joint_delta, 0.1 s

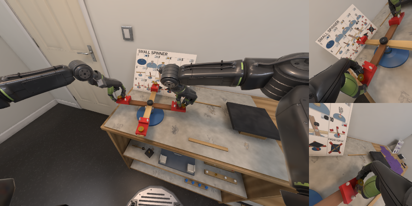R joints 109 19 -108 97 80 -104 135, 500 -120 133, 1 0 -100, 47 -88 0, 14, tips 14 32 124, 23 58 124, 6 65 125, -10 43 56, -22 42 51. L joints 107 57 -106 99 97 -49 3, 536 231 132, 0 -1 -100, -80 60 0, 32, tips 15 -23 124, 24 -70 125, 6 -70 125, -10 -40 66, -22 -39 59. Torso joints 377. Base. Head 3 44. Camera 106 6 510, 72 4 -69, 5 -100 0

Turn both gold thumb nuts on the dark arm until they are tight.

R506502494500505505501486t501504499i500500500m500498499r500500500l501499501 L501500500500500499500499t500500500i500499500m500502500r500500500l500500500 B500500500
